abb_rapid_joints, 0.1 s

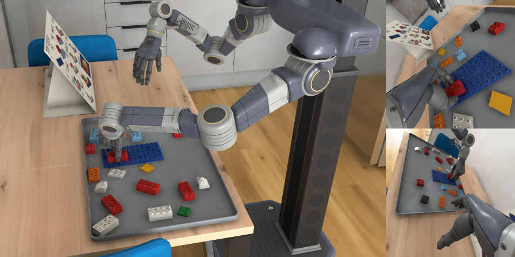R joints 71 50 -53 103 78 -100 -38, 419 -291 142, 0 0 -100, 58 82 0, 96, tips 15 -12 123, 21 106 124, 4 106 125, -13 107 122, -28 104 102. L joints 14 74 -86 44 111 -64 -71, 587 16 28, 1 -1 -100, 0 100 -1, 25, tips 15 -26 124, 23 -67 124, 6 -66 124, -11 -43 56, -22 -42 51. Torso joints 499. Base. Camera 664 1242 907, -21 -81 -54, -97 24 2
T_ROB_R: MoveAbsJ [70.9,50.3,-52.8,103.4,77.8,-100.0,-38.4], vmax, fine, tool0;
T_ROB_R: g_MoveTo 96.0;
T_ROB_R: Set_thumb [14.9,-12.0,123.1];
T_ROB_R: Set_index [21.1,105.6,124.2];
T_ROB_R: Set_middle [4.0,106.3,125.3];
T_ROB_R: Set_ring [-12.5,106.7,121.6];
T_ROB_R: Set_little [-28.1,104.4,102.2];
T_ROB_L: MoveAbsJ [13.9,73.8,-85.7,43.8,110.9,-64.4,-70.6], vmax, fine, tool0;
T_ROB_L: g_MoveTo 25.2;
T_ROB_L: Set_thumb [15.1,-26.2,123.5];
T_ROB_L: Set_index [23.1,-66.6,124.3];
T_ROB_L: Set_middle [5.7,-66.3,123.8];
T_ROB_L: Set_ring [-10.5,-42.6,55.6];
T_ROB_L: Set_little [-22.1,-42.0,50.9];
Set_torso [498.6];
Set_base [0.0,0.0,0.0];

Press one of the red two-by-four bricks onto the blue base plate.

T_ROB_R: MoveAbsJ [70.6,50.6,-52.7,103.0,77.9,-100.0,-38.3], vmax, fine, tool0;
T_ROB_L: MoveAbsJ [13.0,72.6,-86.0,41.9,110.7,-64.0,-71.9], vmax, fine, tool0;
T_ROB_L: g_MoveTo 10.5;
T_ROB_L: Set_thumb [19.2,-60.8,109.6];
T_ROB_L: Set_index [21.4,-51.2,119.7];
T_ROB_L: Set_middle [5.1,-51.1,118.4];
T_ROB_L: Set_ring [-10.7,-42.8,55.4];
T_ROB_L: Set_little [-21.4,-41.3,51.1];
Set_torso [497.4];
Set_base [-0.2,0.0,0.0];
